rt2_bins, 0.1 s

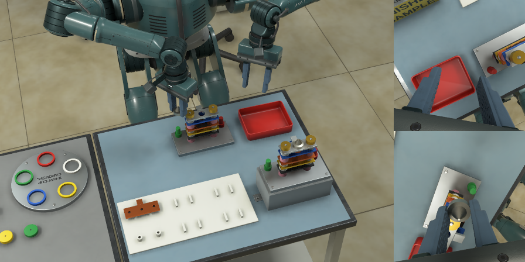R 437 -83 152, 1 0 -100, -81 -59 -1, 27. L 461 132 205, 23 -18 -96, -62 -78 -1, 46. Base. Camera 1688 -330 1454, -66 16 -74, 27 96 -3

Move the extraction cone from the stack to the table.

0 128 117 120 128 128 155 204 125 118 123 133 133 103 172 128 128 128
